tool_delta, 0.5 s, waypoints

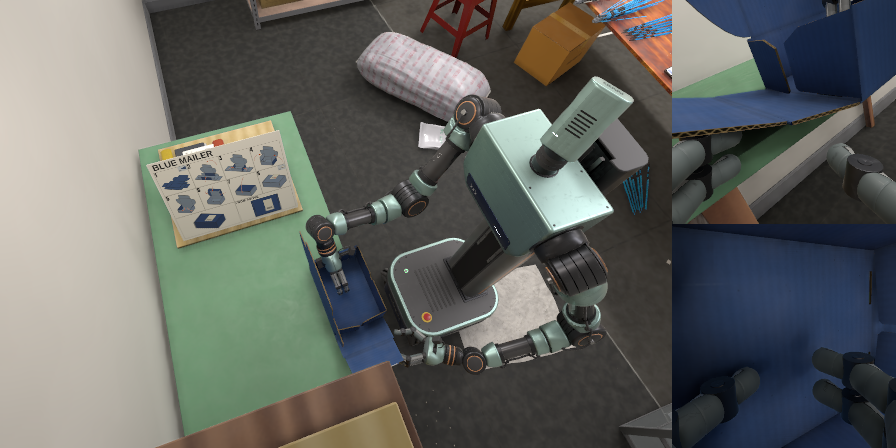R 37 1248 365, 28 82 -50, 28 -56 -78, 34, tips 0 -25 144, 12 27 147, -12 27 147. L 216 1269 183, -96 14 24, 27 36 89, 56, tips 0 37 145, 12 -36 147, -12 -37 146. Base. Camera 2038, 2 90 43, 100 -2 0

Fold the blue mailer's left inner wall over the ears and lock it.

R502492510500501501529t500471503i500500500m500500500 L563494514476520561501t500500500i500500500m500501500 B500500500
